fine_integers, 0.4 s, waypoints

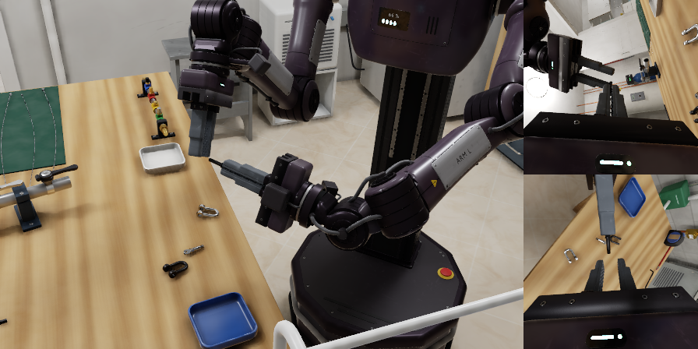R 615 -208 164, 51 11 -85, 85 5 52, 22. L 621 -149 148, -3 -99 14, 39 -14 -91, 2. Camera 1267 219 665, -73 -36 -58, -44 90 1
61492,-20838,16432,18602,20297,6422,2170,62088,-14870,14777,4006,18525,-21413,192

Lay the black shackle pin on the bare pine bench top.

61496,-20860,16422,18633,20296,6452,2170,62073,-17822,15202,3971,18544,-21379,0
